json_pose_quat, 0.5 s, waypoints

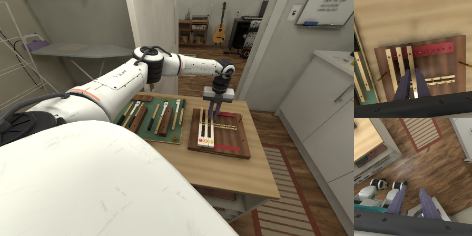R 310 -290 1075, 0 0 -100, -1 -100 0, 40. L 595 309 872, 0 0 -100, 61 -79 0, 15. Base. Head 48 44. Camera 125 61 1349, 48 53 -70, 75 -67 0
{"right": {"position": [0.310, -0.290, 1.075], "rotation": [0.002, -1.000, 0.003, -0.001], "gripper": 0.040}, "left": {"position": [0.595, 0.309, 0.872], "rotation": [0.001, 0.946, 0.324, 0.000], "gripper": 0.015}, "base": [0.000, 0.000, 0.000], "head": [0.842, 0.771]}

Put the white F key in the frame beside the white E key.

{"left": {"position": [0.594, 0.309, 0.907], "rotation": [0.002, 0.946, 0.324, 0.000]}}
